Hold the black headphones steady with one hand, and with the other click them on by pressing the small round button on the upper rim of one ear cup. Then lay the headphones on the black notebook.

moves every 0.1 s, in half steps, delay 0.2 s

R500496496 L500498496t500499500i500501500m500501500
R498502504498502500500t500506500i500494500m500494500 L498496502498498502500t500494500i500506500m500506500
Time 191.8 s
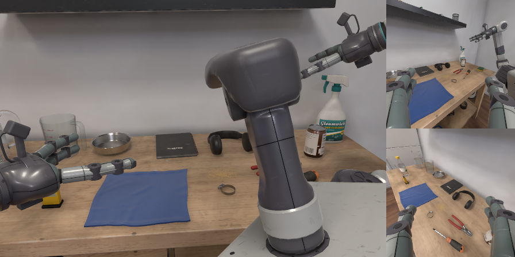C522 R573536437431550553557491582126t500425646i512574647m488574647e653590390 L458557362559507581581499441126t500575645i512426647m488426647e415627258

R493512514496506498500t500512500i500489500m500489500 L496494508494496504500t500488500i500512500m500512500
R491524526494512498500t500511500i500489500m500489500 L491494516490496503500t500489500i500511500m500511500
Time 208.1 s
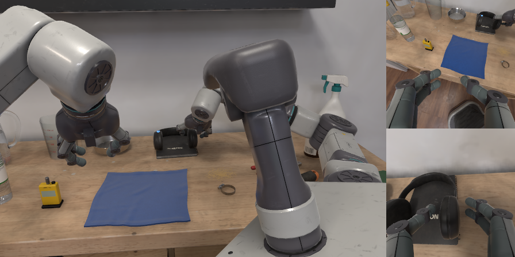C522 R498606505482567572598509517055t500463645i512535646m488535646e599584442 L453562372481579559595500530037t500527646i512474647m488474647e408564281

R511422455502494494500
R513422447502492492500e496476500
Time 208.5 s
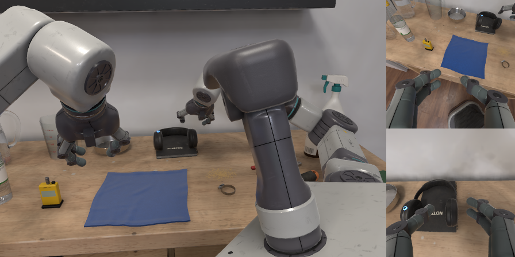C522 R499589497481567572598506520061t500460645i512538646m488538646e599580442 L453562372481579559595500530037t500527646i512474647m488474647e408564281

R508458468500496494500
R505468478
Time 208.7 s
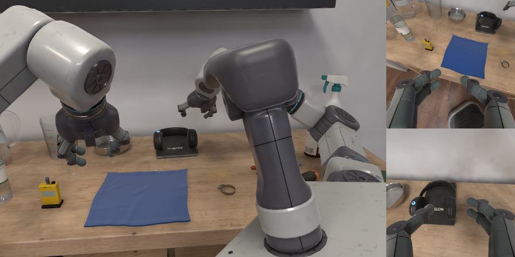C522 R501581492481566572597503523061t500460645i512538646m488538646e599578442 L453562372481579559595500530037t500527646i512474647m488474647e408564281

R503482488 L500498498
hold
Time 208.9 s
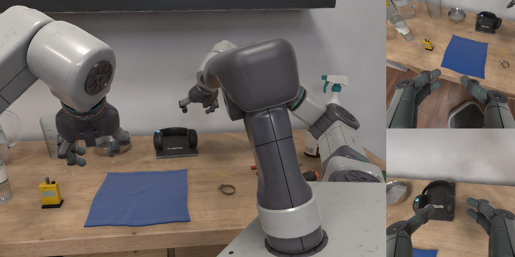C522 R502577489481567572597501525061t500460645i512538646m488538646e598576442 L453562372481579559595500530037t500527646i512474647m488474647e408564281

hold
hold
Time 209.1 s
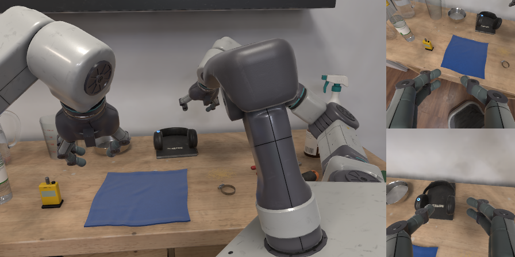C522 R502575488481567572597500525061t500460645i512538646m488538646e598576442 L453562372481579559595500530037t500527646i512474647m488474647e408564281

hold
hold
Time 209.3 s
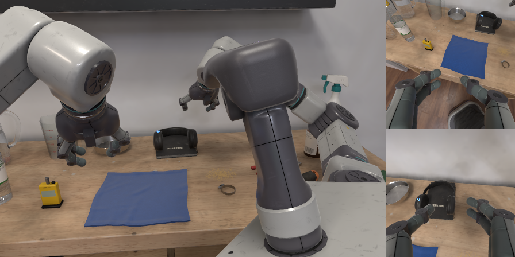C522 R502575488481567572597500525061t500460645i512538646m488538646e598576442 L453562372481579559595500530037t500527646i512474647m488474647e408564281

hold
hold
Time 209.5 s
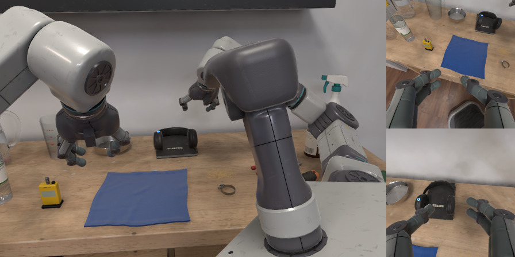C522 R502575488481567572597500525061t500460645i512538646m488538646e598576442 L453562372481579559595500530037t500527646i512474647m488474647e408564281

hold
hold
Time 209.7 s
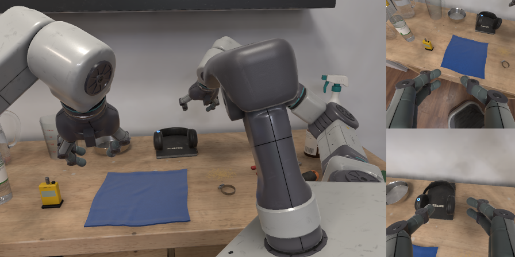C522 R502575488481567572597500525061t500460645i512538646m488538646e598576442 L453562372481579559595500530037t500527646i512474647m488474647e408564281

hold
hold
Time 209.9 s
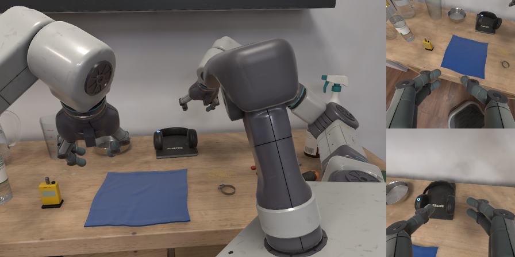C522 R502575488481567572597500525061t500460645i512538646m488538646e598576442 L453562372481579559595500530037t500527646i512474647m488474647e408564281

done
